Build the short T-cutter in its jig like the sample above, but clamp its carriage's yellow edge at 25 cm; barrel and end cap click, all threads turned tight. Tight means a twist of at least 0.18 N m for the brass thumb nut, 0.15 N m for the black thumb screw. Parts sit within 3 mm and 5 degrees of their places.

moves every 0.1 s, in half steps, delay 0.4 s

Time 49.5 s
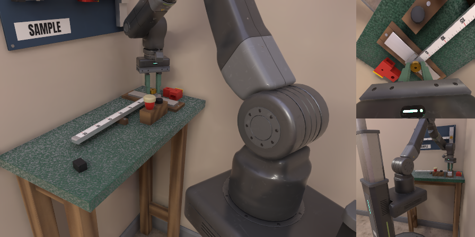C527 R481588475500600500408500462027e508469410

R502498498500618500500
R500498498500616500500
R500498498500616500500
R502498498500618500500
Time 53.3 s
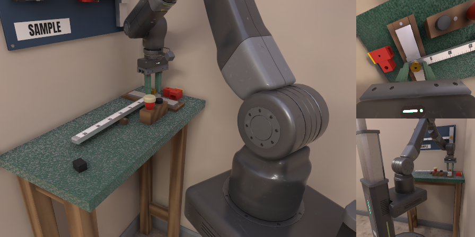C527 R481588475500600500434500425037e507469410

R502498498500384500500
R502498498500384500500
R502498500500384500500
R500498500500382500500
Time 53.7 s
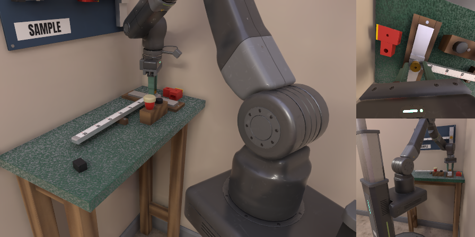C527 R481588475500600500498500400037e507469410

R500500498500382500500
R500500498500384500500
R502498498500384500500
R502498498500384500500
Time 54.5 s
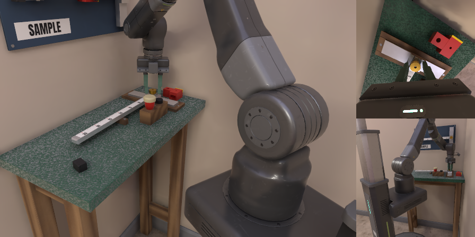C527 R481588475500600500598500520037e507469410

R502500500500384500500
R500498500502384500500
R500498498502384500500
R501498496500384500500
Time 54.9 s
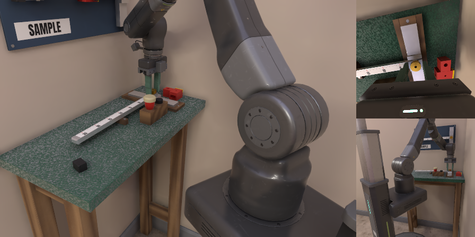C527 R481588475500600500545500589037e507469410

R500498498500382500500
R502498500500382500500
R502498498500384500500
R500500498500384500500
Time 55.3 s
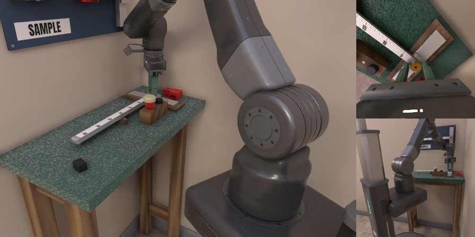C527 R481588475500600500458500591037e507469410

R500500498500384500500
R500498498500392500479
R502498498502432502500
hold
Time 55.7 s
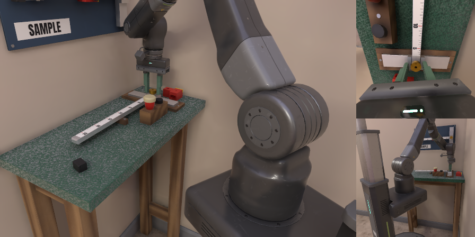C527 R481588475500600500403500524037e507469410

R502498498500498500500
R500498500
hold
R500498498500508500500
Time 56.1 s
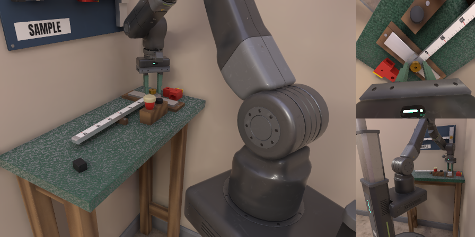C527 R481588475499600500408499462036e508469410

R500498498500550500500
R502498498500594500500
R502498498500612500500
R502498498500616500500
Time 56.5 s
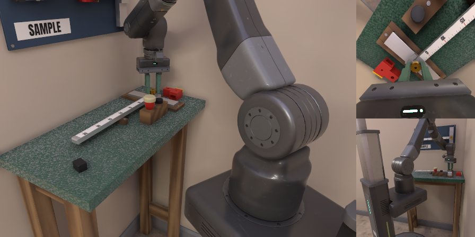C527 R481588475500600500407499462027e508469410

R502498500500618500500
R500498500500618500500
R502498500500616500500
R502498498500616500500
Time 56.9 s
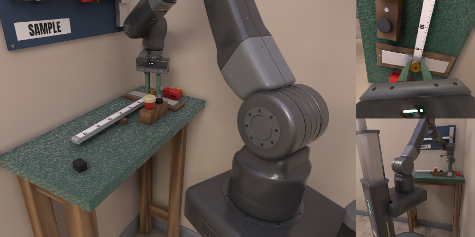C527 R481588475500600500405500531027e508469410

R502498498500616500500
R502498498500616500500
R502498498500618500500
R502498498500618500500
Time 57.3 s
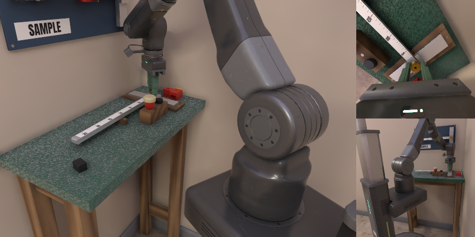C527 R481588475500600500465500594027e507469410

R503498496500616500500
R503498496500616500500
R503498496500616500500
R503498496500618500500
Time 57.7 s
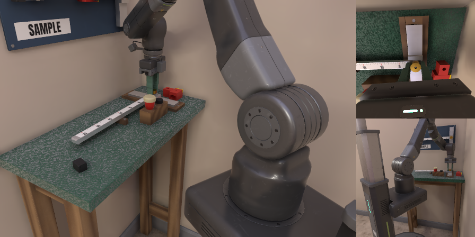C527 R481588475500600500551499586027e507469410

R503498496500618500500
R501498496500616500500
R500498498500616502500
R500498498500616502500
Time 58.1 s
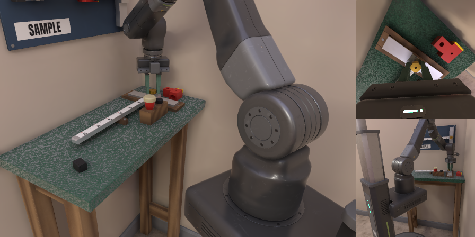C527 R481588475501600500599499514027e507469410

R500498498500616500500
R500498498500618500500
R500498498500618500500
R500498498500616500500
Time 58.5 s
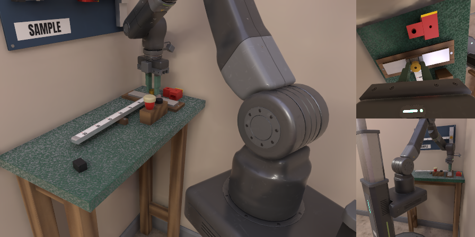C527 R481588475500600500572500431027e507469410

R500498498500616500500
R500498498500608500500
R500498500500568500500
hold
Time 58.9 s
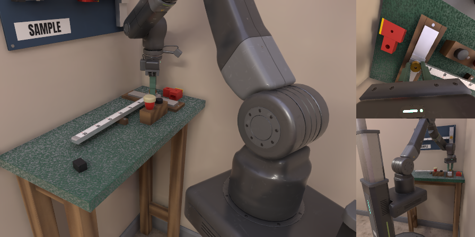C527 R481588475500600500491500400027e507469411

hold
hold
R500498498500500500510
hold
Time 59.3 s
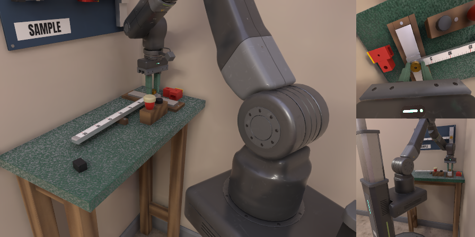C527 R481588475500600499434499425027e507469411

hold
hold
R502498498500474500500
R502498498500426500500
R502500500500394500500
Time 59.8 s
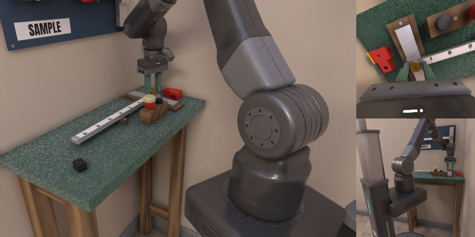C527 R481588475500600499434499425037e507469411

R500500500500384500500
R500498498500384500500
R502498498500384500500
R502498498500384502500
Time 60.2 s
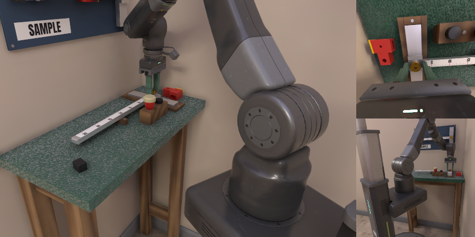C527 R481588475500600499465499406037e507469411

R500498498500384502500
R500498498500384500500
R502500498500384500500
R502500498500384500500
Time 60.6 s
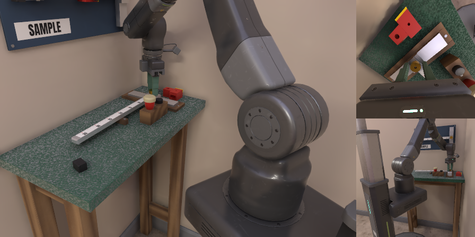C527 R481588475501600500552499414037e507469411

R500498498500384500500
R500498498500384500500
R500498500500384500500
R502498500500410500479
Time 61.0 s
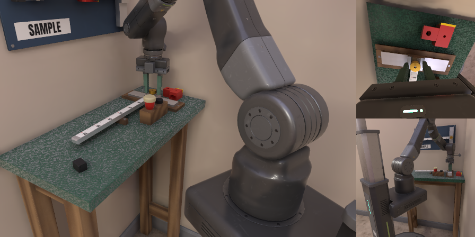C527 R481588475500600500599500486037e507469411

R502498498500458500500
R500500498500490500500
R500500498
hold
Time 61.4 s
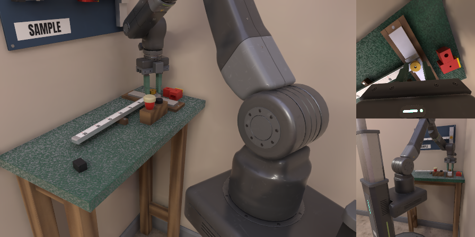C527 R481588475500600500575500567037e507469410

hold
R500500498500524500500
R500500498500566500500
R500500498500594502500
R502500498500602502500
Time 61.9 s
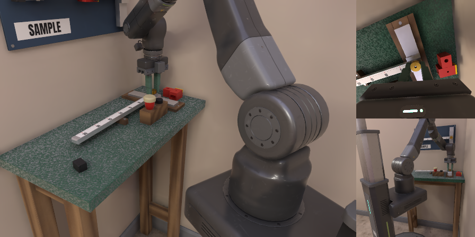C527 R481588475501600500567500574027e507469410

R502500498500602500500
R502500498500604500500
R502500498500604500500
R502500498500604500500
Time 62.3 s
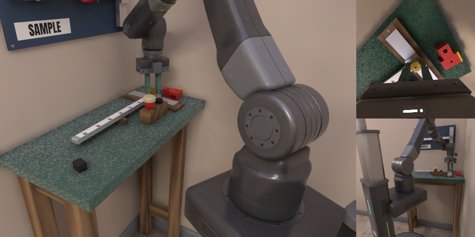C527 R481588475501600500592499539027e507469410

R502500498500604500500
R502500498500602500500
R502500498500592500500
R502500498500572500500
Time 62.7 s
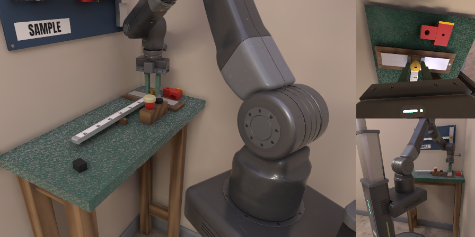C527 R481588475501600500592499462027e507469411

R502500498500558500500
R502500498500556500500
R502500498500544500500
R500500498500522500500
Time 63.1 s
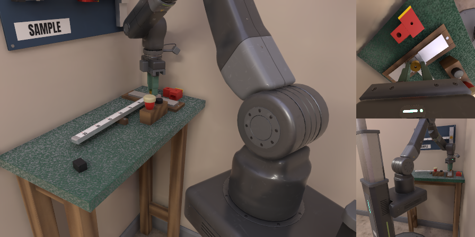C527 R481588475500600499541499409027e507469411

hold
hold
R500498498500524500500
R500498498500544500500
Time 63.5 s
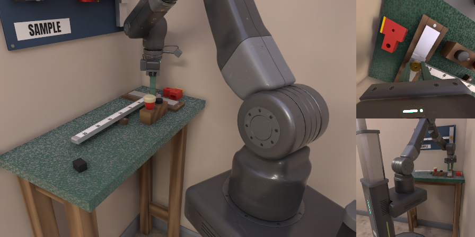C527 R481588475500600499503499400027e507469411

R502498498500532500500
hold
hold
R500498498500502500519
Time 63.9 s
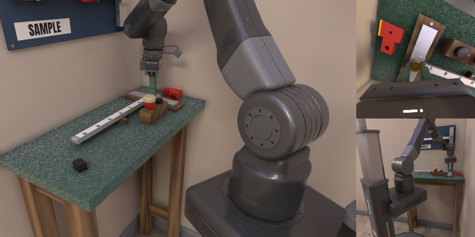C527 R481588475500600500493500400027e507469411

hold
hold
hold
hold
hold
